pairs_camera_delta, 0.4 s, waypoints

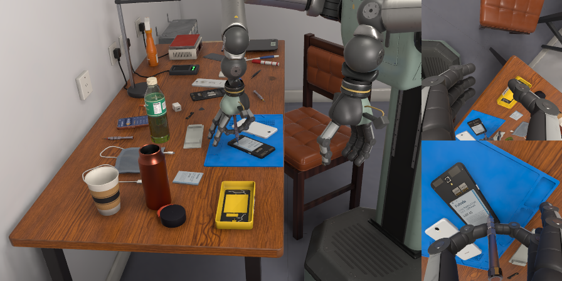R 81 -24 1458, 6 83 55, -94 24 -26, 5, tips 0 -13 129, 23 81 144, 0 10 131, -23 81 144. L 288 35 1012, -8 90 42, -91 10 -40, 52, tips 0 36 145, 23 -34 146, 0 -34 146, -23 -34 146. Base. Camera 770, -8 -87 -49

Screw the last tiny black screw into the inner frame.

R: position x=+2 y=+0 z=-5 rotation rx=-4.4 ry=-42.2 rz=-24.5 grip=-5 thumb thumb_x=+0 thumb_y=+21 thumb_z=-17 index index_x=+0 index_y=+1 index_z=-1 middle middle_x=+0 middle_y=-33 middle_z=-32 ring ring_x=+0 ring_y=+1 ring_z=+0 | L: position x=+0 y=+0 z=+0 grip=+1 thumb thumb_x=+0 thumb_y=+0 thumb_z=+0 index index_x=+0 index_y=+0 index_z=+0 middle middle_x=+0 middle_y=+0 middle_z=+0 ring ring_x=+0 ring_y=+0 ring_z=+0 | base forward=+0 left=+0 turn_left=+0.0
